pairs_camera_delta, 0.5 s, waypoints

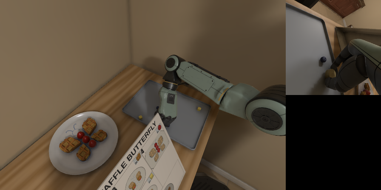R 77 120 660, -37 64 67, 8 74 -67, 13, tips 19 33 149, 21 79 151, 8 52 89, -13 49 79. Base. Camera 593, 2 -67 -74

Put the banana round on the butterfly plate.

position x=-7 y=-22 z=-24 rotation rx=+0.0 ry=+1.0 rz=+1.1 grip=-13 thumb thumb_x=+0 thumb_y=+4 thumb_z=-2 index index_x=+0 index_y=-3 index_z=-1 middle middle_x=+0 middle_y=+0 middle_z=-6 ring ring_x=+0 ring_y=+0 ring_z=-4 | base forward=+0 left=+0 turn_left=+0.0
